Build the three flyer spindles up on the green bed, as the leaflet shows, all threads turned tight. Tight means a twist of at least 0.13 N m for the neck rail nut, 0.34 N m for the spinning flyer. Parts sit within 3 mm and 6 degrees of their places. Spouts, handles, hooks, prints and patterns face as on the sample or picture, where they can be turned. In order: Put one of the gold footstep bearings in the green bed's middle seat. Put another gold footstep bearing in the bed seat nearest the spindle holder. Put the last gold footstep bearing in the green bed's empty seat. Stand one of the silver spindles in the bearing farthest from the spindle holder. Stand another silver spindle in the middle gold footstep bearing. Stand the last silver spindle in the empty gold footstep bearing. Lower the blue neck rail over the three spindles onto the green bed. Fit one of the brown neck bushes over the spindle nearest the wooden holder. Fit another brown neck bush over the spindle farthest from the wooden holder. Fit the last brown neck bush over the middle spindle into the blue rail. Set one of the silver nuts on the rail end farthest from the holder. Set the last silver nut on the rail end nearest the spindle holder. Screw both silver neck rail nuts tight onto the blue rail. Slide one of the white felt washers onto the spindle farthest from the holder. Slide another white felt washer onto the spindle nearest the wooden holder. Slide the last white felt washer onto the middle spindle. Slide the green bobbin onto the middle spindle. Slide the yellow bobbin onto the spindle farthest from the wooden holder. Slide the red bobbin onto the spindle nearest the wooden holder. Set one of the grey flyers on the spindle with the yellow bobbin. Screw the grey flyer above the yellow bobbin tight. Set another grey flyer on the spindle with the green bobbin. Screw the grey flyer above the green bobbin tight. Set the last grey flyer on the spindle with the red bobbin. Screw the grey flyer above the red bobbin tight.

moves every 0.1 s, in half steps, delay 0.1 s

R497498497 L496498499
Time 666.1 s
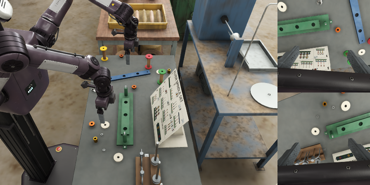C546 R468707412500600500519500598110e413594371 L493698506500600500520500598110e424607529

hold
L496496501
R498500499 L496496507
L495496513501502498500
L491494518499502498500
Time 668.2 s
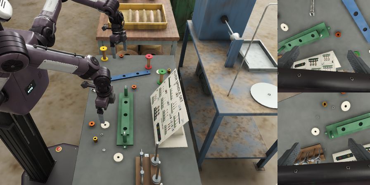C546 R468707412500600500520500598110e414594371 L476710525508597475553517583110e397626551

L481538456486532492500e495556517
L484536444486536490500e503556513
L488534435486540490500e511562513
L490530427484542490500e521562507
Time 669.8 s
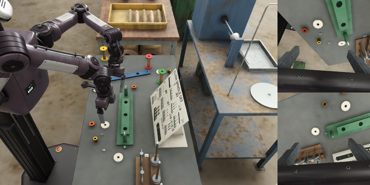C546 R468707412500600500520500598110e414594371 L467724464487589455586488450110e423652546

L489492470507550479500e542472474
L489494480509548480500e537466479
L492492490511544480500e531464477
L495492495511540482500e527462476
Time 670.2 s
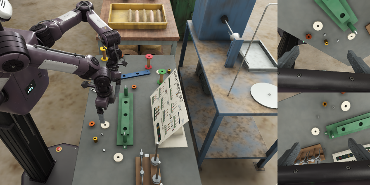C546 R468707412500600500520500598110e414594372 L466722460487593467559481422110e431645541

L496492501512538485500e522462479
L498492508514536485500e521460476
L501494513514534485500e516460477
L502492515514530487500e514462477
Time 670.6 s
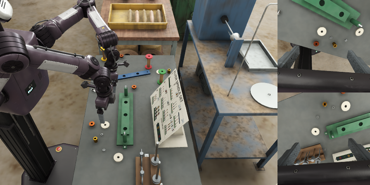C546 R468707412500600500519500598110e413594371 L466721462490597480533484407110e434637537

L502490517513528489500e509464480
L503490519513524491500e507466481
L503490519513520491500e505468483
L504490518513518491500e504470485
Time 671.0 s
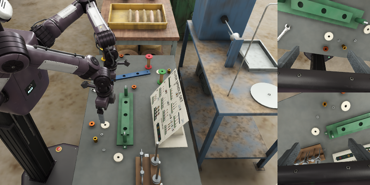C546 R468707412500600500519500598110e414594372 L467720465494599489516490402110e435631535

L504492518510516492500e502474486
L504492516510514494500e503480488
L503492513507510496500e501482490
L501494511505506497500e500484492
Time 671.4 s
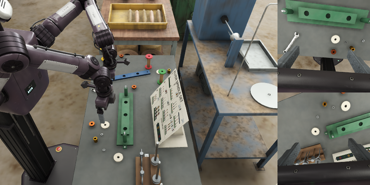C546 R468707412500600500520500598110e414594372 L468718470499600498503498400110e435624532

L500494506504504499500
L499496502502504499500
hold
L496498499
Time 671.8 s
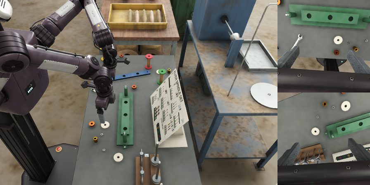C546 R468707412500600500519500598110e414594372 L469717471500600500500500400110e434623531

L496498499
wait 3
L497498497
L495496497
hold
hold
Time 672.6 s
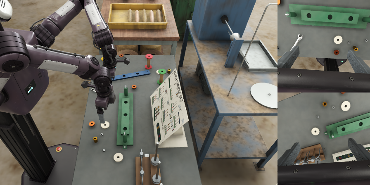C546 R468707412500600500519500598110e414594372 L468717471500600500500500400110e434623531

hold
R490506489500504500500
R479516478500510500500
R463532459500520500500
R450544446501528498500
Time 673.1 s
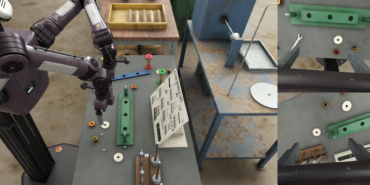C546 R465710409500600500525500597110e414594368 L469717471500600500500500400110e434623531

R440552437500534500500
R437554432500536500500e510520438
R437556432500536500500e518538416
R437558432500536500500e520556400
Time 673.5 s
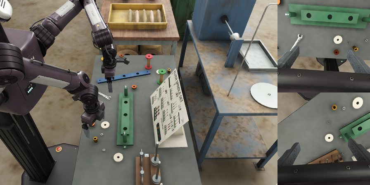C546 R453721395500600500549500587110e415598353 L468717471500600500500500400110e434623532

R438558430500536500500e515568394
R436556430500536500500e504576391
R435556431500536500500e492584395
R435558431498536499500e481592398
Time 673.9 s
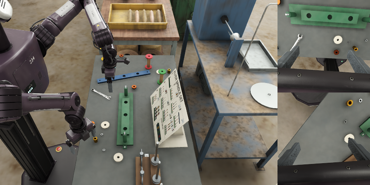C546 R441733382500600500569500573110e417610335 L469717470500600500500500400110e434623532

R437556432498536499500e464596400
R437556432500536500500e442598404
R437558432500536500500e422598409
R437558432500536500500e407592422
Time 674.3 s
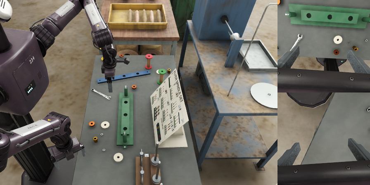C546 R427746368500600500586500551110e408631312 L468717470500600500500500400110e434623532

R437556432500536500500e391588434
R437556432498536499500e377576449
R441554435498534499500e380560471
R447548443500532500500e389540481 L498500501
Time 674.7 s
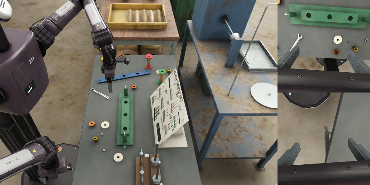C546 R412760351500600500597500523110e376653296 L468717470500600500500500400110e434623532

R460536456500524500500e420522491
R474520473500514500500e454510501
R490508489e485504502
Re500500500
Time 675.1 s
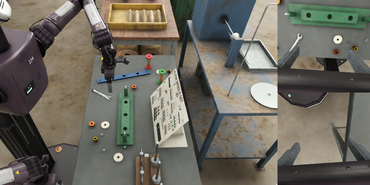C546 R404767343500600500600500508110e364656295 L468717470500600500500500400110e434623531

hold
hold
R498500501
hold
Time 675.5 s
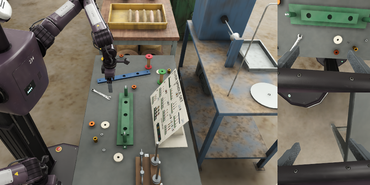C546 R404767343500600500600500508110e364656295 L468717470500600500500500400110e434623531

B501502500
B505510498
B512520496
B518531495
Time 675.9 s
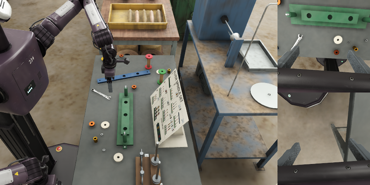C546 R405767344500600501600500507110e366656299 L470716471500600500500500400110e438623535

B523540494
B526547492
B529551491
B531554490
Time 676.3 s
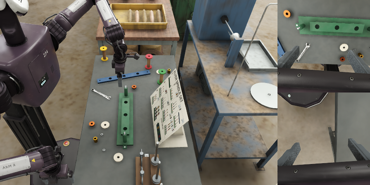C546 R417767357500600500600500506110e376656311 L483717484500600500498500400110e450623546

B532556490
B531554491
B530551491
B527546492
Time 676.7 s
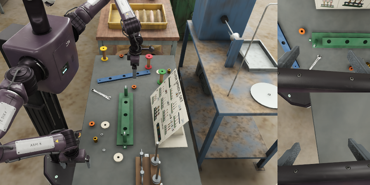C546 R435767379500600500600500502110e393656336 L506717503500600500495500400110e477623567

B523540493
B517532495
B512522496
B506511498
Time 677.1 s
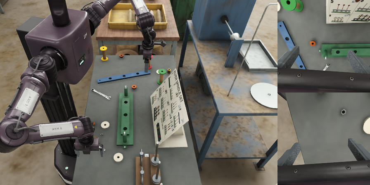C546 R447767392500600500600500500110e402656348 L520717515500600500493499400110e491623578

hold
hold
hold
hold
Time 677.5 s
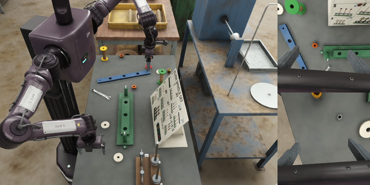C546 R447767392500600500600500500110e403656348 L520717514500600500492500400110e491623579

hold
L509506515500500500460
L518512527500498500460
L531524547500498500460
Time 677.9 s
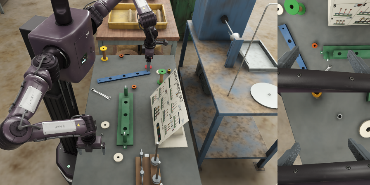C546 R447767393500600500600500500110e403656348 L522718517500600500493500400110e491624580

L544534563500498500500e493540527
L553544576500496500500e493546527
L557550581501496498460e494546523
L557552581501496498460e498546516
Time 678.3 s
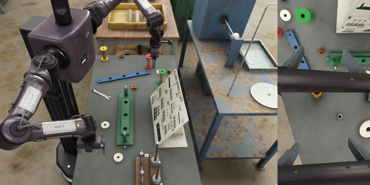C546 R447767393500600500600500500110e403656348 L532726531499600500495500400073e489633586

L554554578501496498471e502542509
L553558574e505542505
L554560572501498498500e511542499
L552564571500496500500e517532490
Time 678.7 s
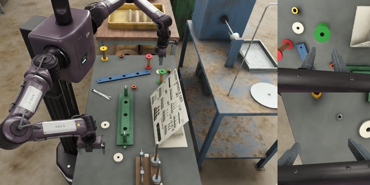C546 R447767393500600500600500500110e403656348 L545739547500600500497500400036e490643587

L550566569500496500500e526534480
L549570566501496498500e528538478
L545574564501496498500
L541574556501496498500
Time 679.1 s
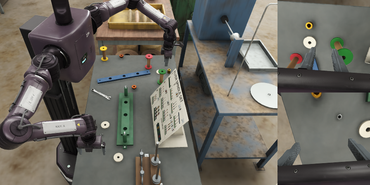C546 R447767393500600500600500500110e403655348 L556755563499600500500500400036e495650582

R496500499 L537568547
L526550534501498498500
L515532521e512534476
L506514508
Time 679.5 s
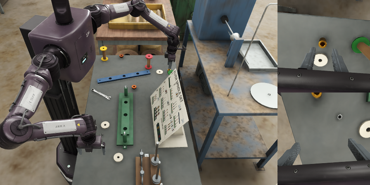C546 R447767393500600500600500500110e403655348 L564768572499600500502500400036e501659575

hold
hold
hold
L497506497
